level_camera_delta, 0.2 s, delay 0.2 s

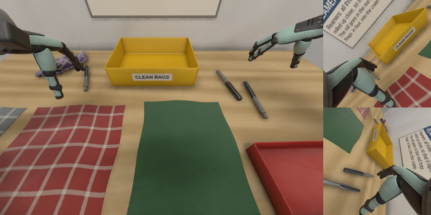R 311 173 312, 24 93 27, -84 6 54, 81, tips 13 -10 103, 18 89 104, 3 90 105. L -211 168 222, 0 100 0, 0 0 -100, 81, tips 13 10 103, 18 -89 104, 3 -90 105. Base. Head 0 28. Camera 297, 0 77 63, 100 0 0

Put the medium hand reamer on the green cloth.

R492495464474485517500t500500500i500500500m500500500 L500500500500500500500 B500500500
